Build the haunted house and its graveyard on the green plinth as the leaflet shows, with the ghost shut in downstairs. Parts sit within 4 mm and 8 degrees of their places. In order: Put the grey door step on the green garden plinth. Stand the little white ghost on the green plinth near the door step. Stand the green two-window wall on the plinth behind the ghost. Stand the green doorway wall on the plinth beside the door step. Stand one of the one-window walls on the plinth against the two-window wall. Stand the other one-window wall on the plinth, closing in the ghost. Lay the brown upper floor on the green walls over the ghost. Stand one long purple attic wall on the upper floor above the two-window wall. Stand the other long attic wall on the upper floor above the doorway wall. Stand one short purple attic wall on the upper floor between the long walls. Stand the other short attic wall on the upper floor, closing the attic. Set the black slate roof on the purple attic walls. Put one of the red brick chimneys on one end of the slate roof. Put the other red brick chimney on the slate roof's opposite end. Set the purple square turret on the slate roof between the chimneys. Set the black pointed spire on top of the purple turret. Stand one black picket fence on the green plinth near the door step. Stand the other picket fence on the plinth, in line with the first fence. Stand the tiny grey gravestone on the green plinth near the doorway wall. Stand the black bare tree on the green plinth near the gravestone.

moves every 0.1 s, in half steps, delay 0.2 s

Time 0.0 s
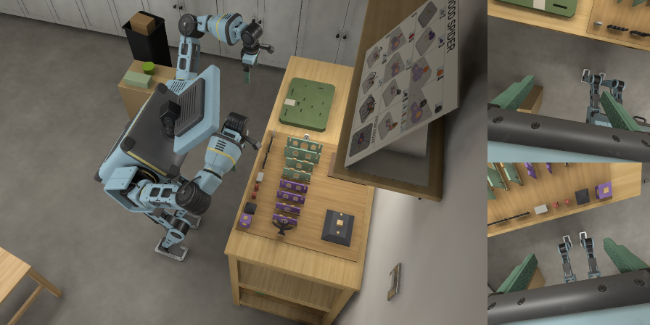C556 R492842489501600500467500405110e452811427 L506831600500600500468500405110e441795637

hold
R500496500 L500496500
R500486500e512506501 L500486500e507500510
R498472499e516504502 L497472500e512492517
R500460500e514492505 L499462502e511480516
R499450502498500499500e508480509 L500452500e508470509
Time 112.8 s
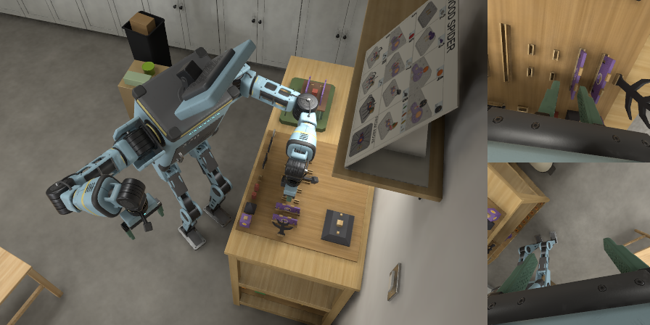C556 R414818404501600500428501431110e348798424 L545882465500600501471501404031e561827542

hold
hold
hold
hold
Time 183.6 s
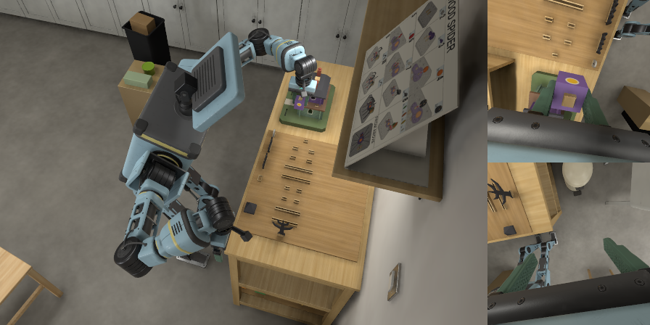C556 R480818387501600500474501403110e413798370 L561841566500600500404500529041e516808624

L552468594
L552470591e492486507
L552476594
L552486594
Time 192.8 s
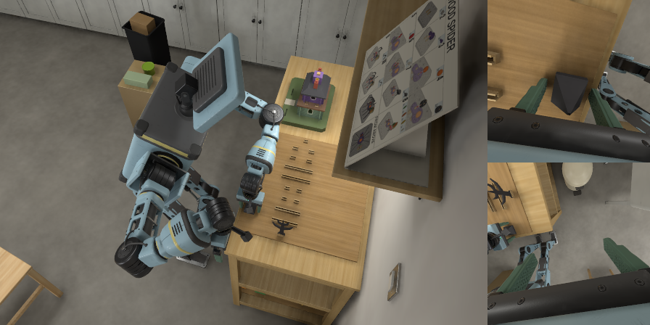C556 R480818387501600500474501403110e414799370 L504908467500600500404500529069e526838539

L500500500500500500460
L500500500500500500460
L500500500500500500490
L500500500500500500490
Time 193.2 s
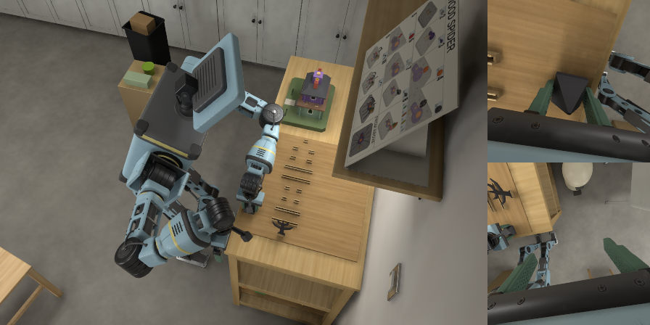C556 R480818387501600500474501403110e414799370 L504908467500600500404500529047e526838539

L500500500500500500490
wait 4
L500484500e504484498
L502464501
L506442509
L512428521
L521418538
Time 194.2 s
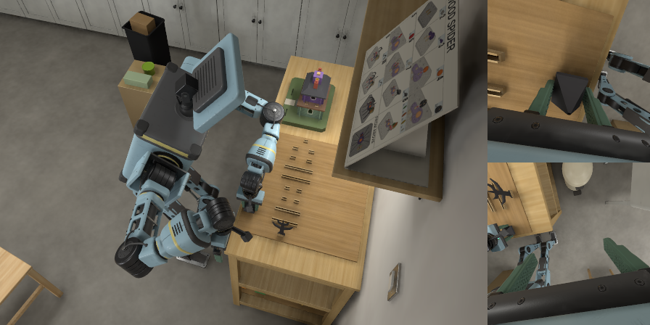C556 R480818387501600500474501403110e414799370 L504904467500600500404500529047e527835539

L532418554
L540428567e525452571
L544442578
L548452586
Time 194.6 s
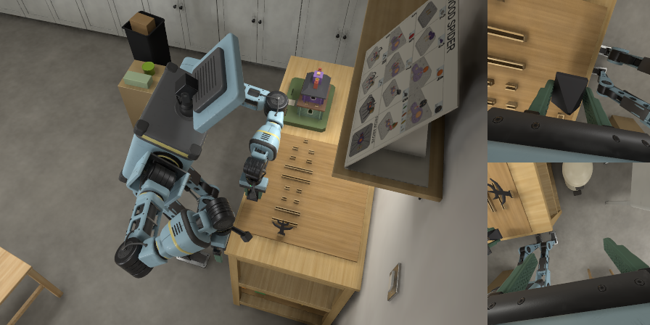C556 R480818387501600500474501403110e414799370 L508887474500600500404500529047e531826548

L550460590
L553464589
L553468589
L550468590e491476596
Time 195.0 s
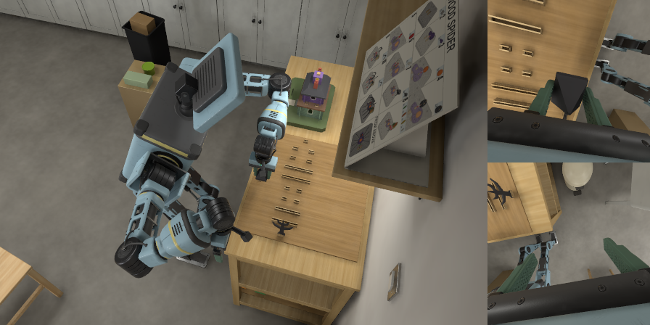C556 R480818387501600500474501403110e414799370 L518876493500600500404500529047e535819568

L550468590
L553468589
L553468589
L552468591
